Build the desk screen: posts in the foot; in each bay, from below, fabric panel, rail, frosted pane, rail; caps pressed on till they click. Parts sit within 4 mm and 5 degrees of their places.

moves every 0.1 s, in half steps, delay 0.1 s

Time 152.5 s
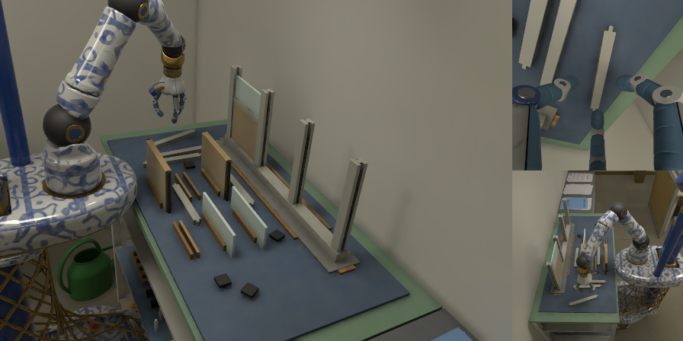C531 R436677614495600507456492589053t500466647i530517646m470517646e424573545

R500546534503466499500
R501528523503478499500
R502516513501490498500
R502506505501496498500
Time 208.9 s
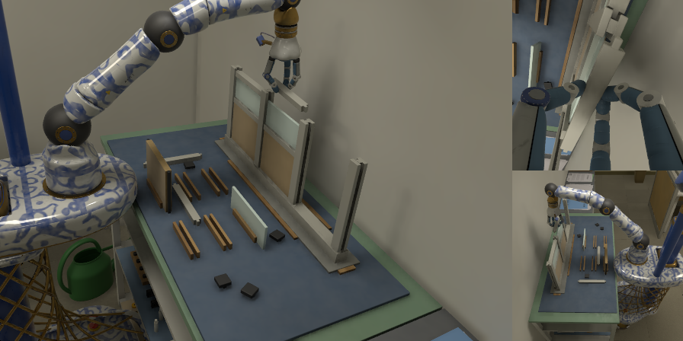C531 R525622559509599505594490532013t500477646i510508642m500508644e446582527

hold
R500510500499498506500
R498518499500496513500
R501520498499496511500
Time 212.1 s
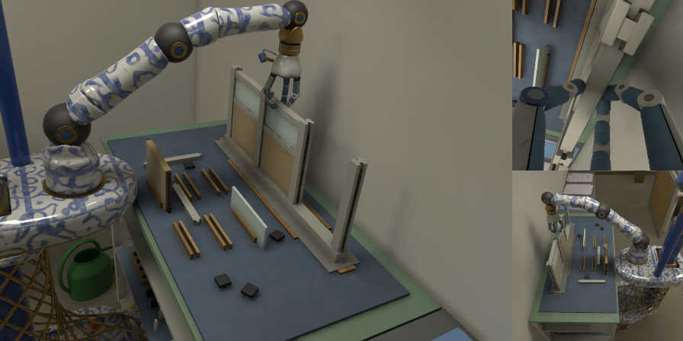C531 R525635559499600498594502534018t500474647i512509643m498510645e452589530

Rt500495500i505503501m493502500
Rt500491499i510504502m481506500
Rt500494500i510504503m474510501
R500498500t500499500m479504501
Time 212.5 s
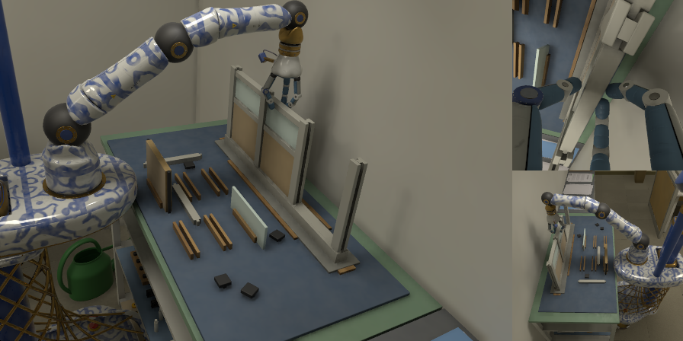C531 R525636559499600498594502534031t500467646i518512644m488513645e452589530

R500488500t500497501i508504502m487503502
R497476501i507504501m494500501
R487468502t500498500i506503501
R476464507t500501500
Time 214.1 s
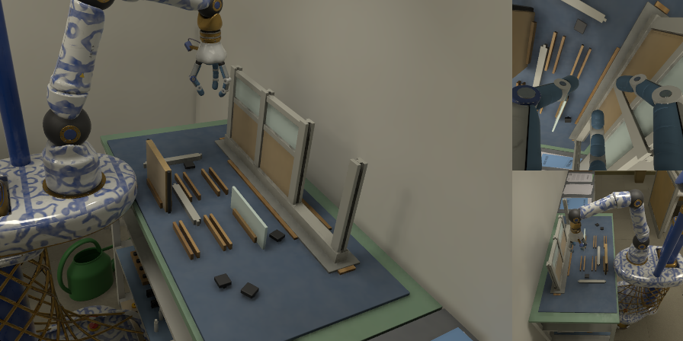C531 R470637578507600502592492539052t500466647i529517646m470517646e408560522

R403538532502498496500
R403538532504498497500
R403540532504496497500
R403540532
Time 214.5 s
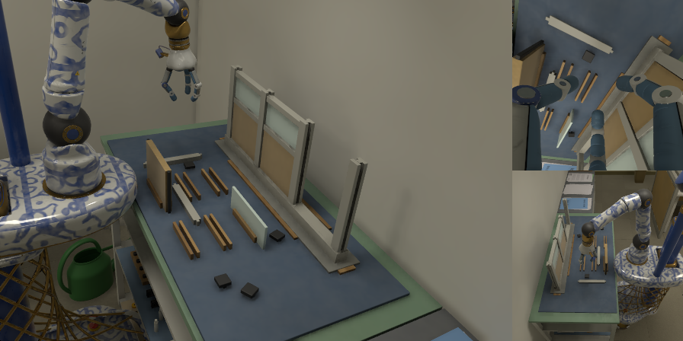C531 R449646585511599504590489541052t500466647i529517646m470517646e398558520

R403538532503496499500
R403538532504496497500
R407536530502496496500
R411536530502496496500
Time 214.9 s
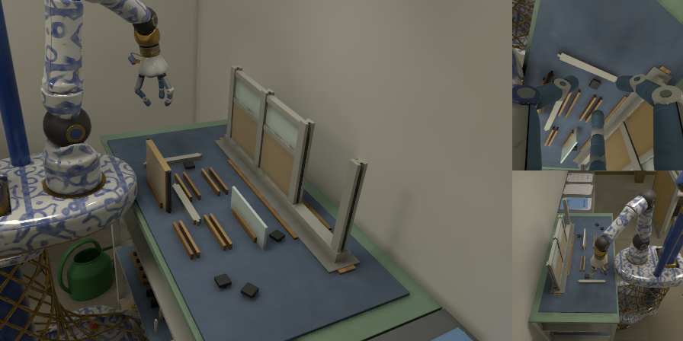C531 R427655592514599505589485543052t500466647i529517646m470517646e393557520

R423530525503498499500
R439524520503498499500
R458516514
R475510509
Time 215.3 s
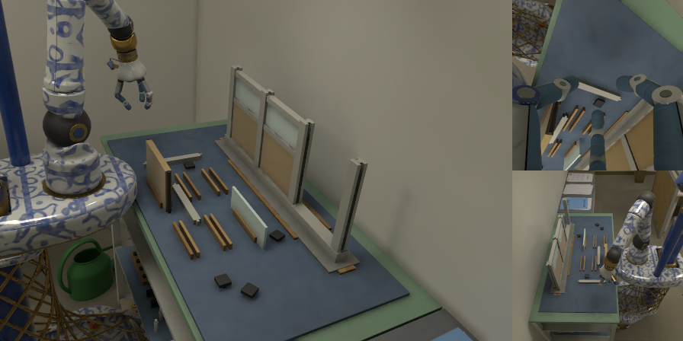C531 R412661597516598507588483545052t500466647i529517646m470517646e393558523

hold
hold
hold
R500500500
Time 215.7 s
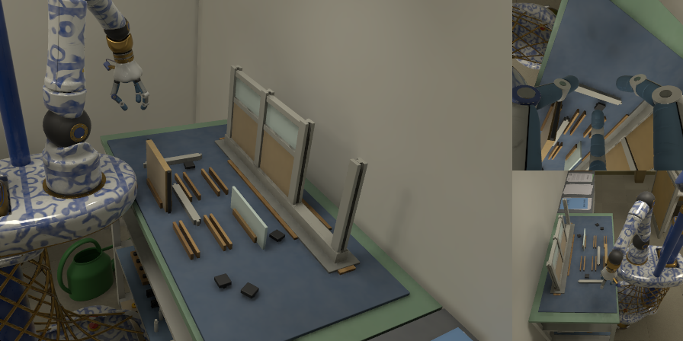C531 R410662598516599507588483545052t500466647i529517646m470517646e394558524

hold
B500495500
B500486500
B500477500
B501468500
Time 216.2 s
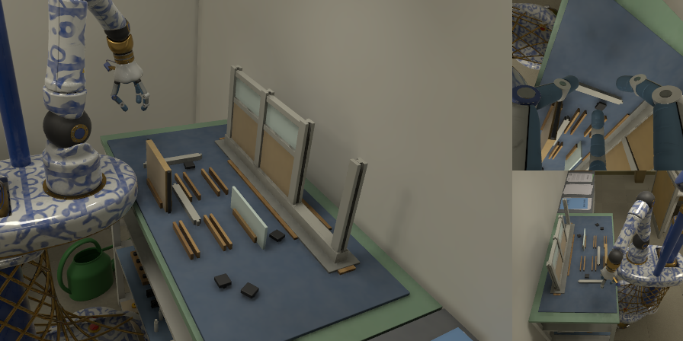C531 R411662596516599507588483545052t500466647i529517646m470517646e395558522

B501460500
B500455500
B500450500
B501446500
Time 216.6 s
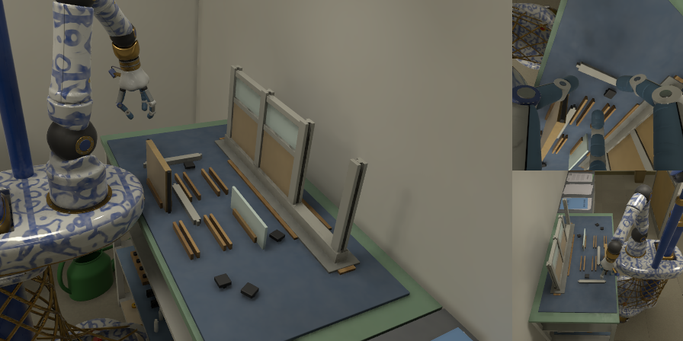C531 R419662580516599507588483545052t500466647i529517646m470517646e403558507

B501444500
B501445500
B501447500
B501451500
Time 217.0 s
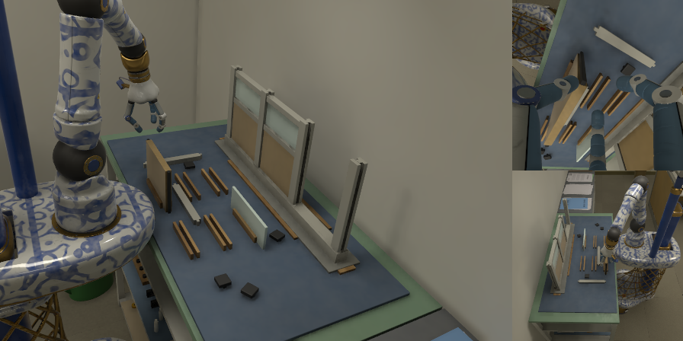C531 R431662558515599507588483545052t500466647i529517646m470517646e414558485

B500456500
B500463500
B500471500
B500480500
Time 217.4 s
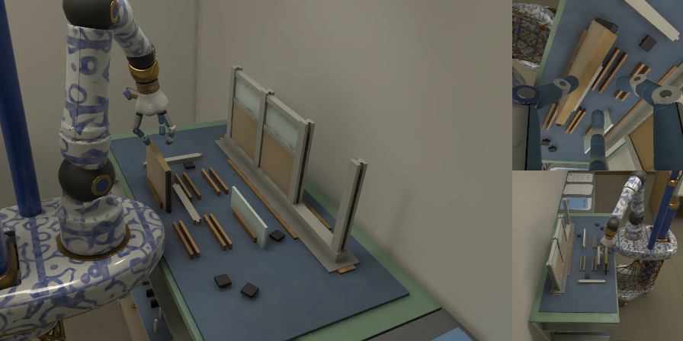C531 R439662543515599507588483545052t500466647i529517646m470517646e424558468

B500490500
hold
hold
hold
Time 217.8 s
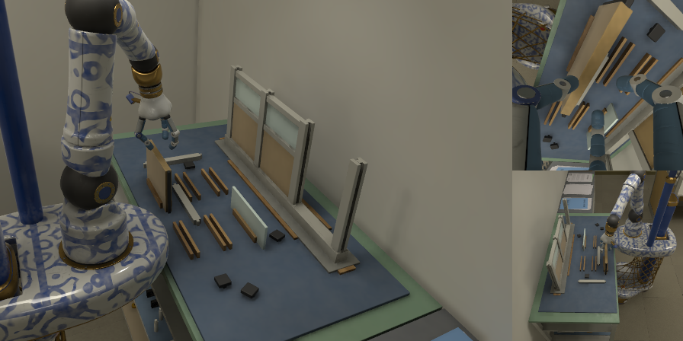C531 R442662536515599507588483545052t500466647i529517646m470517646e426558463

R501500498
R499506502
R498514504
R498528504
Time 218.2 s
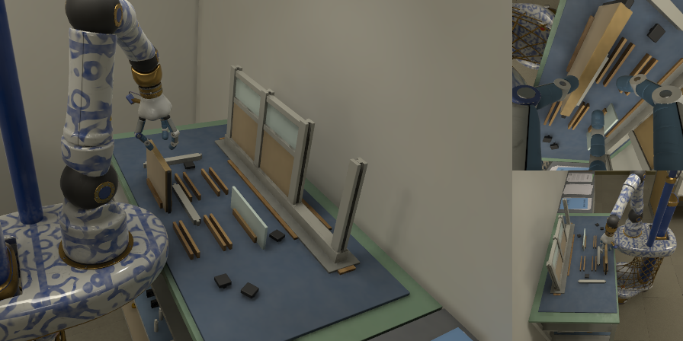C531 R442663537515599507588483545052t500466647i529517646m470517646e426558463

R498540504502498501500
R499548502
R500552500
R498554499
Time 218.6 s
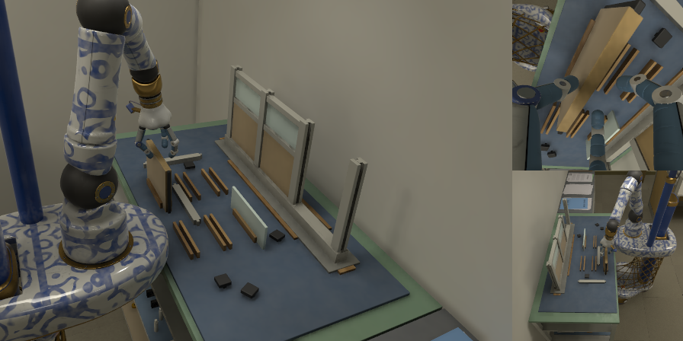C531 R442671537515599507588483545052t500466647i529517646m470517646e430559468

R498554499t500503500i498499500m502499500
R500550500t500505500i496498500m504498500
R500542500t500505500
R500530500t500505500i496498500m504498500
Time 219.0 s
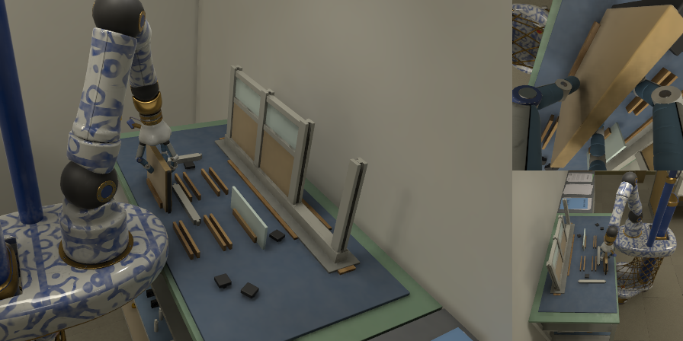C531 R442683537515599507588483545049t500468647i528516646m472516646e434562477

R501518498t500505500i496498500m504498500
R501508498t500502500i496498500m504498500
Rt500499500i496498500m504498500
Ri496497500m504497500
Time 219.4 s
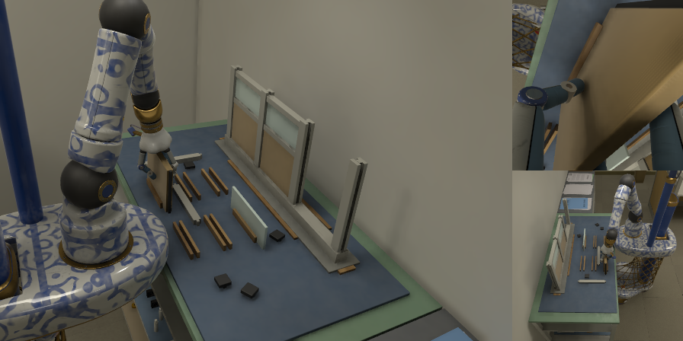C531 R442688537515599508587483545038t500474647i523514646m476514646e435564480

Ri496497500m504497500
Ri496497500m504497500
Ri496498500m504498500
Ri496498500m504498500
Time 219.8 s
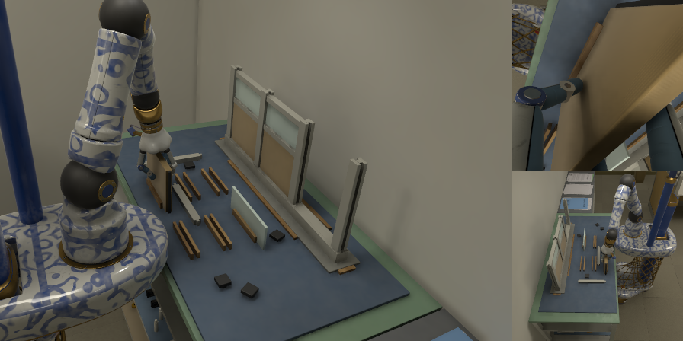C531 R442688537515599508587483545032t500471647i519511646m481511646e435564480

Ri496498500m504498500
Ri496498500m504498500
Ri496498500m504498500
Ri496497500m504497500
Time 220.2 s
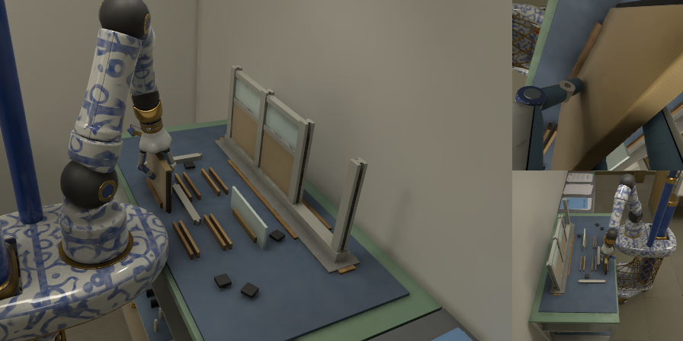C531 R442688537515599508587483545026t500472647i515509646m485509647e435564480

Ri496497500m504497500
Ri496497500m504497500
Ri496498500m505498500
Ri495498500m505498500
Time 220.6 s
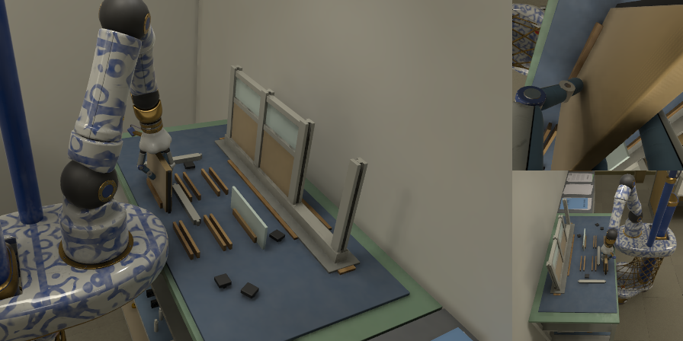C531 R442688537515599508587483545019t500472647i510506647m489506647e435564480

Ri495497500m505497500
Ri495497500m505497500
Rt500513495i486492490m514492490
Rt500525489i473485476m527485476
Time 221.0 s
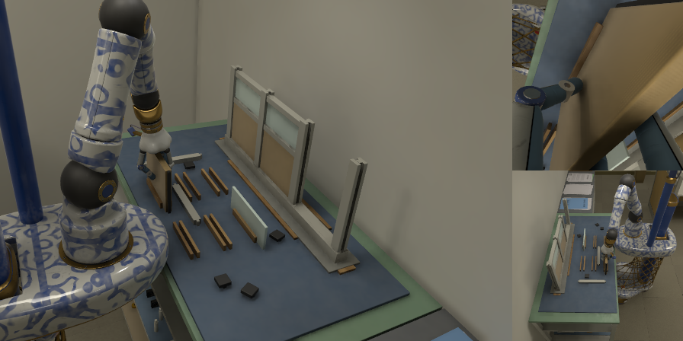C531 R442688537515599508587483545014t500471647i507504648m493504647e435564480

Rt500533482i465480462m535480462
Ri466481464m534481464
Rt500532483
R500496500t500531483
R500488500
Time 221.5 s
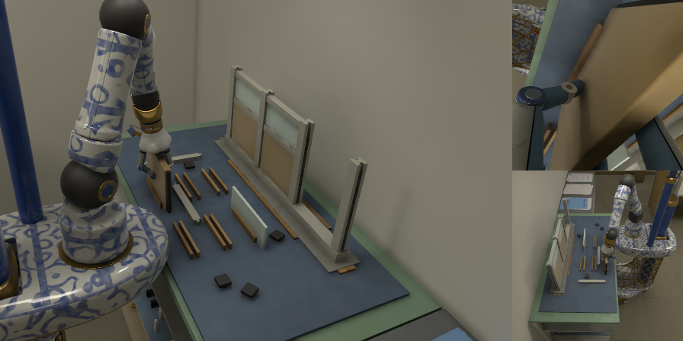C531 R442688537515599508588483545008t500475645i505502646m495502646e436564480

R501476498
R504458493
R508442489
R514428478
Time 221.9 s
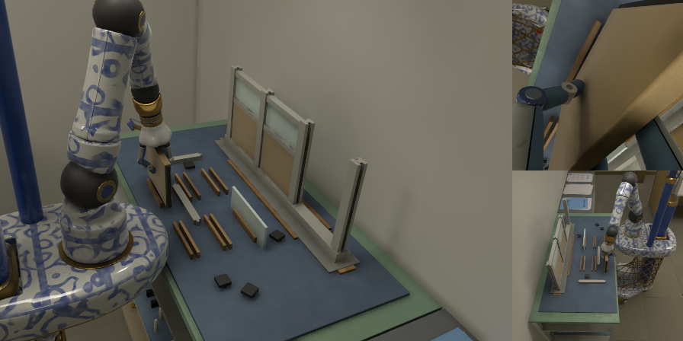C531 R442681536515599508587483545008t500475645i505502645m495502645e434562476

R523418465
R534416450
R546420440
R555426439498500499500
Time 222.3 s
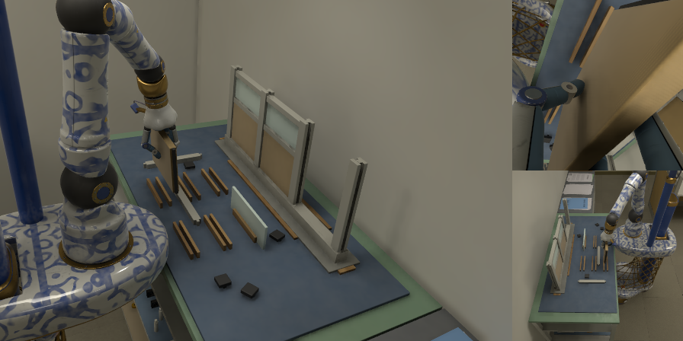C531 R448664528515599508587483545008t500475645i505502645m495502645e424557459

R563426438
R570428442498500499500
R575432449
R583434456499500497500
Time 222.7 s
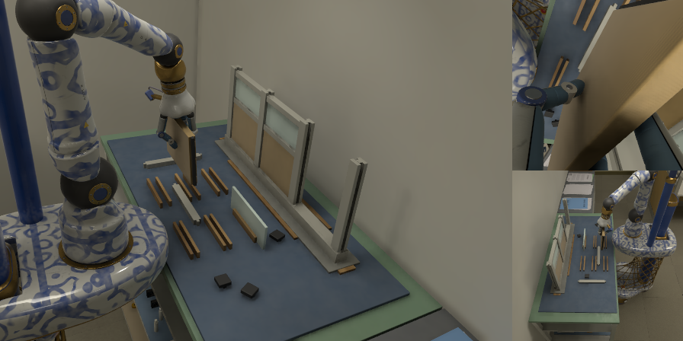C531 R462648515515598509587483546008t500475645i505502645m495502645e412557446

R589436461
R592440468
R597444472
R600446479
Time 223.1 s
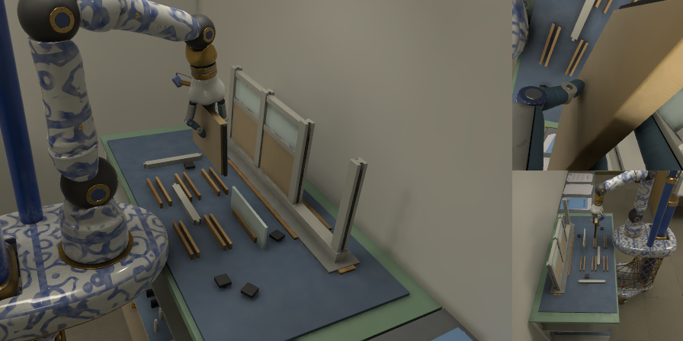C531 R479635508515598509587482546008t500475645i505502645m495502645e413557446

R601448481
R601450486499500497500
R603452489
R604454492
